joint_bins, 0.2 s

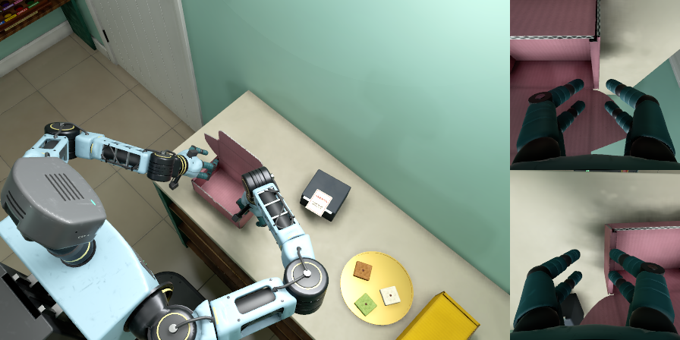R joints 83 31 -101 97 82 -75 -22, 457 -91 87, 0 2 -100, 1 100 2, 39, tips 18 -28 131, 19 28 131, -19 28 131, -19 -28 131. L joints 34 46 -64 126 11 -80 -20, 475 136 106, 67 -2 -74, 2 100 -1, 29, tips 19 22 131, 19 -23 131, -19 -23 131, -19 23 131. Torso joints 732. Base. Camera 104 -404 1270, 34 31 -89, 68 -74 1

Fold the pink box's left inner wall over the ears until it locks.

127 128 128 127 127 129 127 91 128 128 128 128 128 128 128 128 128 128 128 128 128 128 128 128 128 128 128 68 128 128 128 128 128 128 128 128 128 128 128 128 128 128 128 128
